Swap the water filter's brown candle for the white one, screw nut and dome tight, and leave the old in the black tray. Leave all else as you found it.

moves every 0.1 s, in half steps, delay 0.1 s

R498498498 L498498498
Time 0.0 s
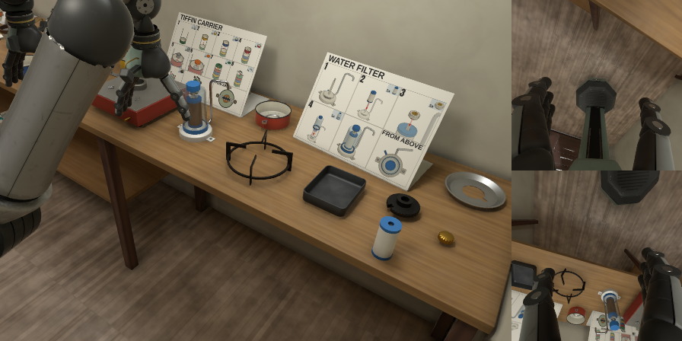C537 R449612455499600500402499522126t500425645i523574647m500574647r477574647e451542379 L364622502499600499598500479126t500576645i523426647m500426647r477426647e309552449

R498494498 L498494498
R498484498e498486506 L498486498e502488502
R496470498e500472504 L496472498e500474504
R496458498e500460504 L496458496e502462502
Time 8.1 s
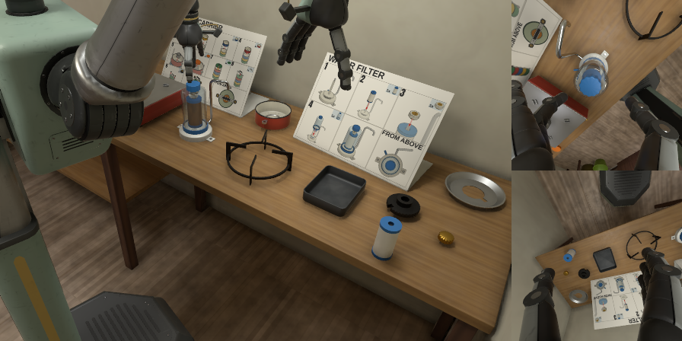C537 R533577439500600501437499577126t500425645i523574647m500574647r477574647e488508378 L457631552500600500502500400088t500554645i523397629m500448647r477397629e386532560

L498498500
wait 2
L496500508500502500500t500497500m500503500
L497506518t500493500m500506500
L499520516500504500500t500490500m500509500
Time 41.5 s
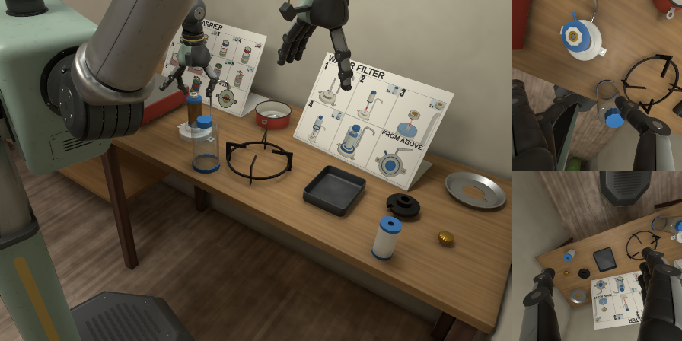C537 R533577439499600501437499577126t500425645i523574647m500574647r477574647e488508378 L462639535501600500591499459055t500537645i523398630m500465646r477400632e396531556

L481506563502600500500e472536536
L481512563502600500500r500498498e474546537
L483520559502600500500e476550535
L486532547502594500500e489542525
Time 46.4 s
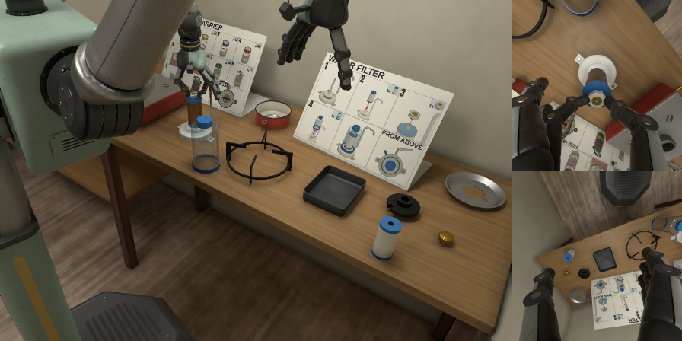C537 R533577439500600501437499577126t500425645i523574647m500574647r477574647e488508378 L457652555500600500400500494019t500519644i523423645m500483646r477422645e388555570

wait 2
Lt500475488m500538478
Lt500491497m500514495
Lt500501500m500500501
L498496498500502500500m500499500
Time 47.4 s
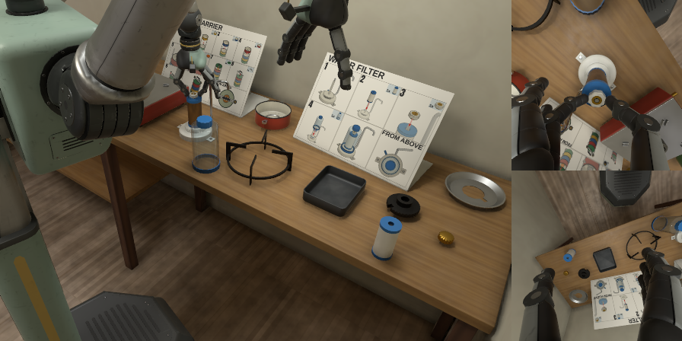C537 R533577439500600501437499577126t500425645i523574647m500574647r477574647e488508378 L457652555500600500400500496024t500522644i523423645m500480646r477422645e388556570

L498498498502614500500t500508501i500486493m500493500r500486492
L498498498502616500500t500505501i500486492m500495500r500484489e508480492
L496500500502618502500t500501501i500488492m500498500r500486490
L498498498502618502500i500489492r500490492
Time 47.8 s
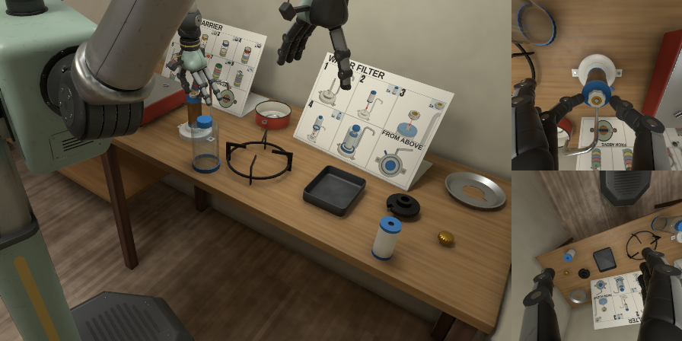C537 R533577439500600501437499577126t500425645i523574647m500574647r477574647e488508378 L457652555500600500439500579037t500529645i523406636m500474646r477404634e389551569

L500498498500618500500i500492493r500494495e509482489
L498500500500618500500i500495496
L498500500502616500500r500496497e506500498
L498498498502616500500
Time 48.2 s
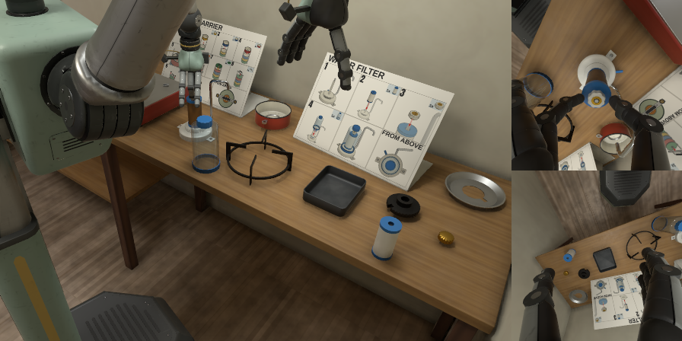C537 R533577439499600501437499577126t500425645i523574647m500574647r477574647e488508378 L457652555500600500511500599037t500528645i523398630m500474646r477400632e390548567

L498498498502618502500r500498498e504502500
L498498500502618502500
L498500500500618500500
L498498498500618500500e502504502
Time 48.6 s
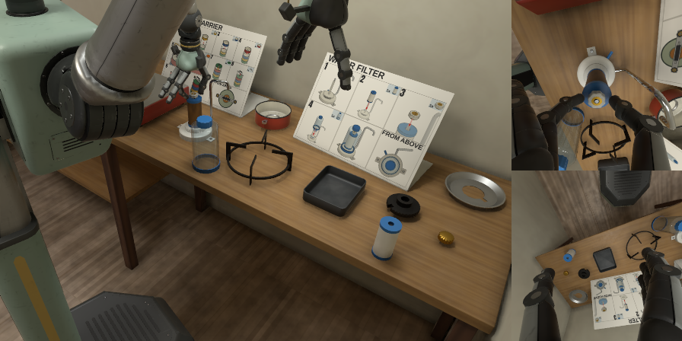C537 R533577439500600501437499577126t500425645i523574647m500574647r477574647e488508378 L457652555500600500583500555036t500528645i523398629m500474646r477397629e390548567

L498498498502618500500
L498498500502616500500e504500498
L498498500502618500500e502510502
L498498498500618500500
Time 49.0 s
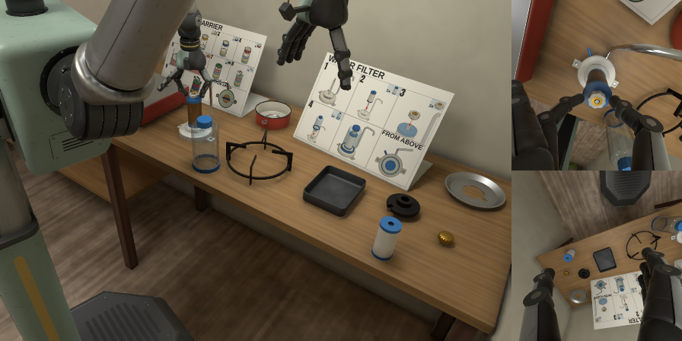C537 R533577439500600501437499577126t500425645i523574647m500574647r477574647e488508378 L457652555500600500596500471036t500528645i523398630m500474646r477397629e390548567

L498500498500618502500
L498498498502618502500e506504500
L498498498502618500500
L498500500500608500500
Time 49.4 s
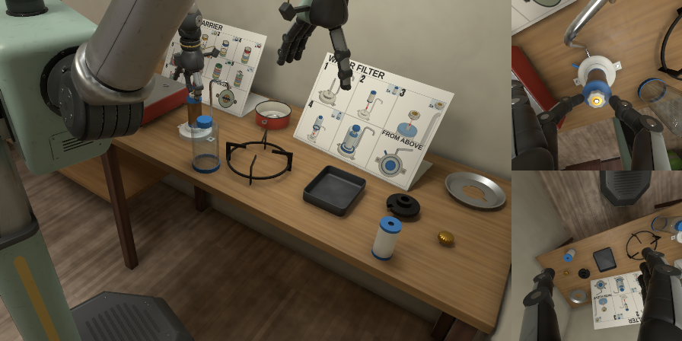C537 R533577439499600501437499577126t500425645i523574647m500574647r477574647e488508378 L457652555500600500528500404036t500528645i523398630m500474646r477397629e390548567

L498498500500568500500
L498498500500526500500
L498498498
hold
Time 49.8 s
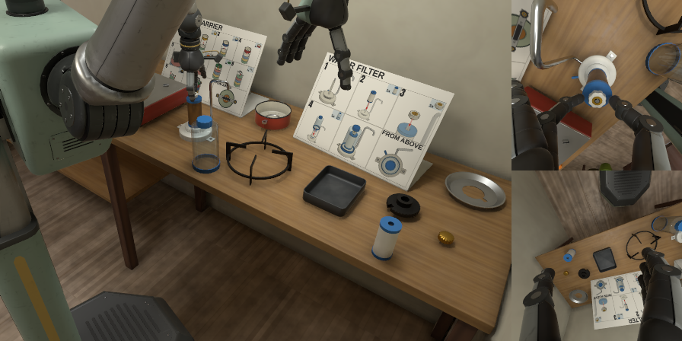C537 R533577439500600501437499577126t500425645i523574647m500574647r477574647e488508378 L457652555500600500497500400036t500528645i523398630m500474646r477397629e390547567

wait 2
Lt500496500m500503500
Lt500492500m500507500
Lt500490500m500510500
L496498498t500494500m500510500
Lt500499500m500505500
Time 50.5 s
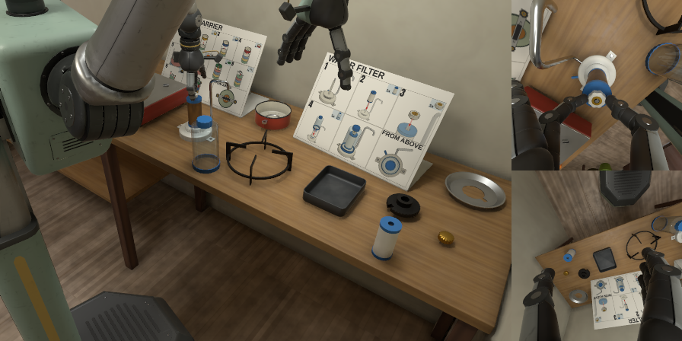C537 R533577439500600501437499577126t500425645i523574647m500574647r477574647e488508378 L457652555500600500498500400023t500521645i523398630m500480647r477397629e390547567

L498500500500490500500t500492497m500510496r500501501
L498500500500450500500t500479491i500503502m500530485r500505504
L498498498500408498500t500467482i500506505m500544470r500506505
L496498498500386498500t500465480i500506505m500547467r500506505e498516506
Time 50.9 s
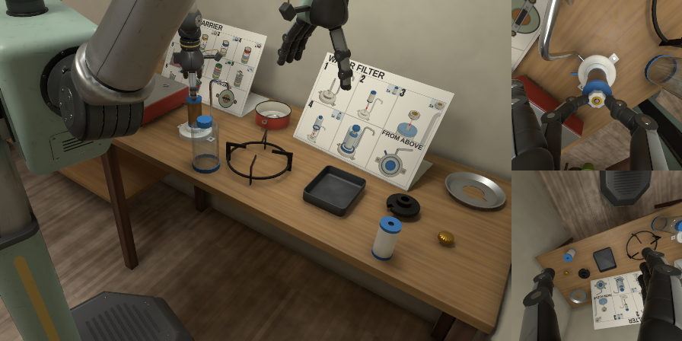C537 R533577439500600501437499577126t500425645i523574647m500574647r477574647e488508378 L457652555500600500523500403020t500520645i523400631m500482646r477400631e390548567

L496498500498384500500t500465480i500506505m500547467r500506505
L496496500498382500500i500506505r500506505
L496496500500382500500i500507505r500507505
L496496500500382500500i500506504r500507504e502512504
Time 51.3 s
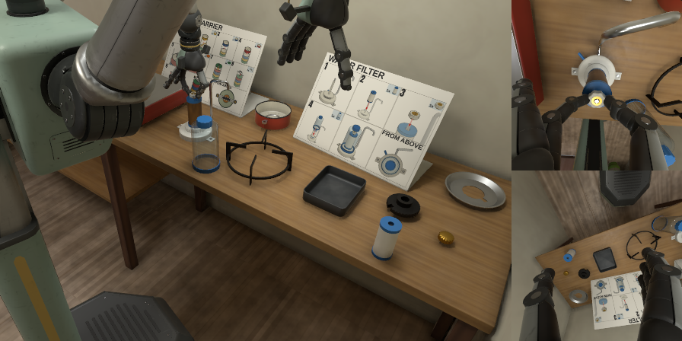C537 R533577439499600501437499577126t500425645i523574647m500574647r477574647e488508378 L457652555500600500589500455019t500519645i523407637m500483646r477407637e389552569

L496496500500382498500
L496498500500380498500i500504502r500505503e500508502
L496496500498382500500i500504502r500507504e504498498
L496496500498382500500i500504502
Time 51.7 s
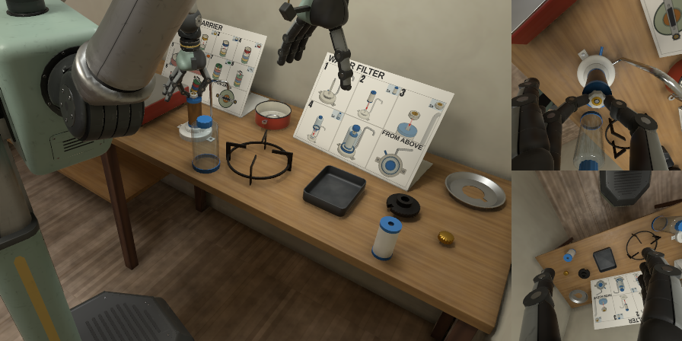C537 R533577439499600501437499577126t500425645i523574647m500574647r477574647e488508378 L457652555500600500591500540019t500519645i523413641m500483646r477414641e388555570

L496496500500382498500i500505502r500504502e504504500
L496496500500382498500e502492498
L496496500500382500500i500505502r500502501
L496496498500384500500e502506502
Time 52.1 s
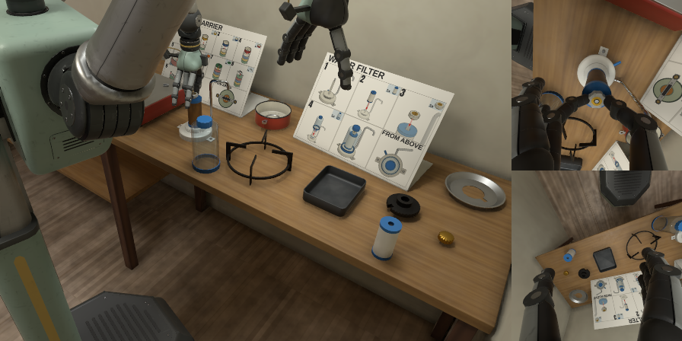C537 R533577439500600501437499577126t500425645i523574647m500574647r477574647e488508378 L457652555500600500526500596019t500519644i523419643m500483646r477419644e388554570

L496498500500384498500e500494498
L496496500500382498500
L496496498498382500500e502508502
L496496498498380500500e504494498
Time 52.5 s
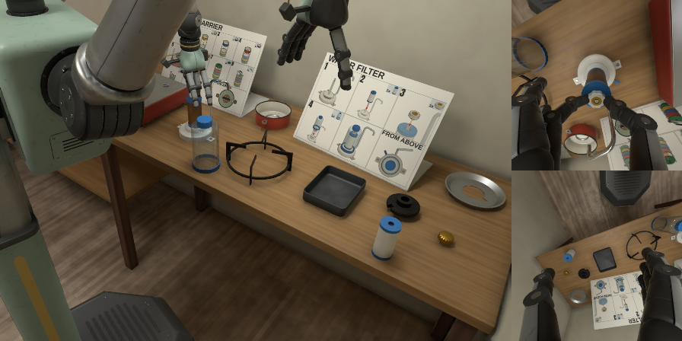C537 R533577439499600501437499577126t500425645i523574647m500574647r477574647e488508378 L457652555500600500434500575018t500519644i523421644m500482646r477420645e388555570

L496496498500382500500
L496496498500384500500e504506500
L496496498500390498500e504494496
L496496498500432500500
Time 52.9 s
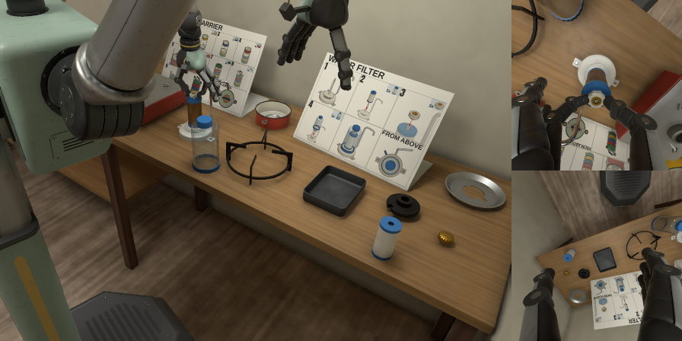C537 R533577439499600501437499577126t500425645i523574647m500574647r477574647e488508378 L457652555500600500400500500018t500518644i523421644m500482646r477420645e388555570

L496496498500474500500e506492496
hold
hold
Lt500474487i500501501m500539478
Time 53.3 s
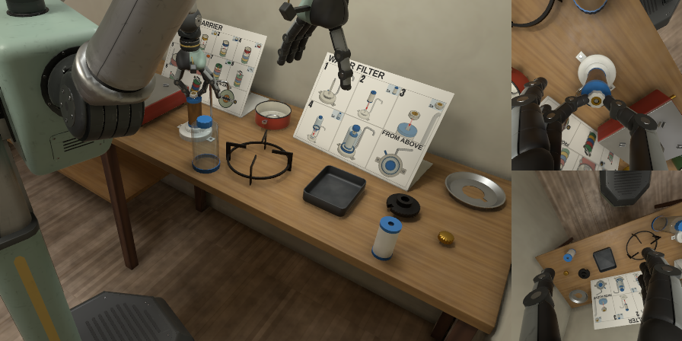C537 R533577439500600501437499577126t500425645i523574647m500574647r477574647e488508378 L456652555500600500401500488019t500518644i523421645m500482646r477420645e388553569

Lt500491497i500501500m500515495
L498496498500502500500t500501500i500500499m500501500
Li500499500m500500499
L498498500t500501500i500499500
L498500500500508500500m500501499
L498500498500548500500t500502500m500499500
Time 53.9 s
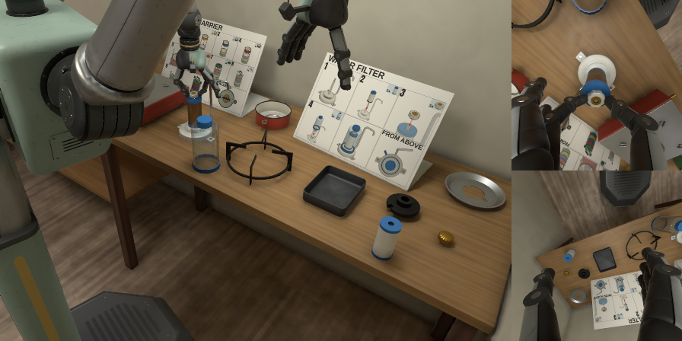C537 R533577439500600501437499577126t500425645i523574647m500574647r477574647e488508378 L456652555500600500401500489024t500521645i523421644m500479646r477420645e388553569

L498498498500592500500t500507500i500492496m500494500r500492496e508486494
L498498498502610502500t500509500i500486492m500493500r500487492
L498498500502614500500t500506500i500486492r500487492
L498500498500614500500i500487491m500498500r500488492e506482492
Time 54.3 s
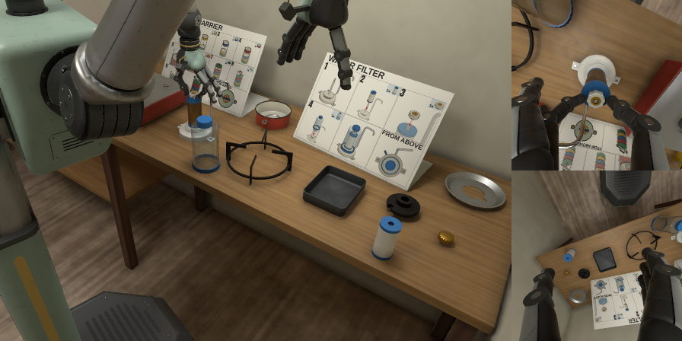C537 R533577439500600501437499577126t500425645i523574647m500574647r477574647e488508378 L456652555500600500410500543033t500526645i523414641m500475646r477414642e389551569

L498498500500614500500i500489492r500489491
L500498500502616500500m500501500r500492493e506498498
L498500498502614500500i500495496
L498500498502614502500r500498498
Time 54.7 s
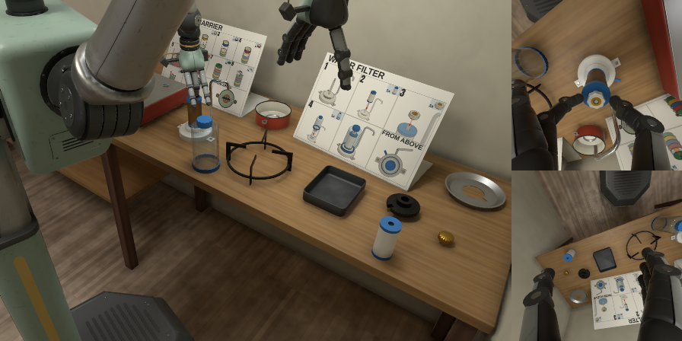C537 R533577439500600501437499577126t500425645i523574647m500574647r477574647e488508378 L456652555500600500485500599038t500528645i523399630m500473646r477402633e389548568

L498498500502614502500e504504500
L500498500500614500500r500498498
L498498500500616500500
L498498498502614500500e504502500
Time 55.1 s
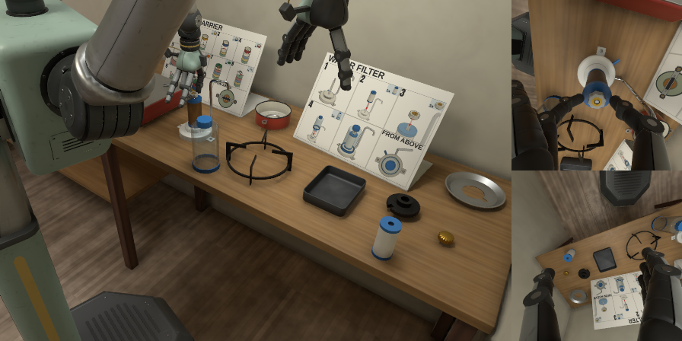C537 R533577439499600501437499577126t500425645i523574647m500574647r477574647e488508378 L456652555500600500556500583038t500529645i523398630m500473646r477404635e389548567

L498498498502614500500
L498500498502616500500e502506502
L498498500502616500500
L498498498500614502500
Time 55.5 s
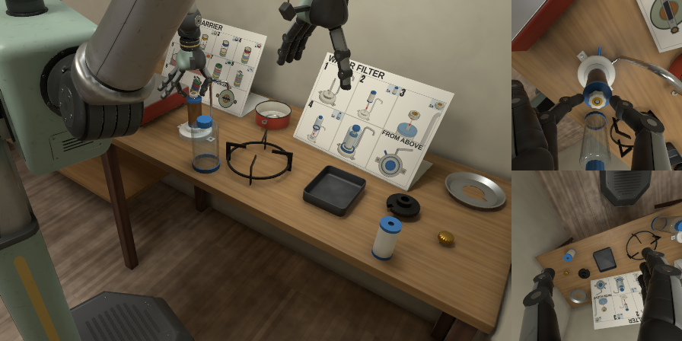C537 R533577439500600501437499577126t500425645i523574647m500574647r477574647e488508378 L456652555500600500600500501038t500529645i523398630m500473646r477405635e389548567

L498498498500614502500e504506502
L498498498502614500500
L498500500502614500500
L498498500500614500500e500506502
